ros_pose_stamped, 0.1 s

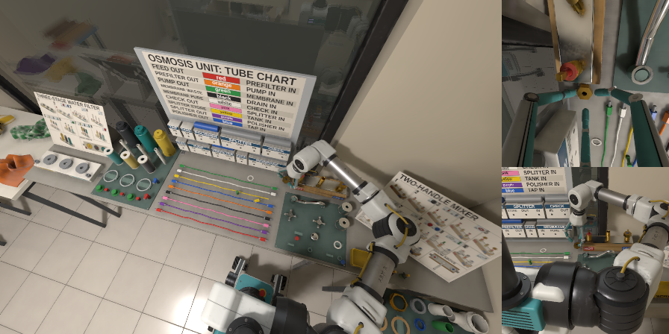R 614 20 46, 19 15 -97, -90 41 -11, 43, tips 0 -28 199, 24 14 199, -24 14 200. Base. Camera 102 19 971, 47 19 -86, 36 -93 0
pose: {position: {x: 0.6142, y: 0.0201, z: 0.0463}, orientation: {x: -0.542, y: 0.832, z: 0.013, w: 0.121}}
gripper: {position: 0.0430}
thumb: {thumb_x: 0.0000, thumb_y: -0.0278, thumb_z: 0.1995}
index: {index_x: 0.0240, index_y: 0.0141, index_z: 0.1994}
middle: {middle_x: -0.0241, middle_y: 0.0144, middle_z: 0.1998}
base: {forward: 0.0000, left: 0.0000, turn_left: 0.000}

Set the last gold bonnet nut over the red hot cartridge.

pose: {position: {x: 0.6209, y: 0.0226, z: 0.0346}, orientation: {x: -0.546, y: 0.828, z: 0.013, w: 0.128}}
thumb: {thumb_x: 0.0000, thumb_y: -0.0282, thumb_z: 0.1996}
index: {index_x: 0.0246, index_y: 0.0134, index_z: 0.1994}
middle: {middle_x: -0.0244, middle_y: 0.0146, middle_z: 0.1998}
base: {forward: 0.0000, left: 0.0001, turn_left: 0.000}
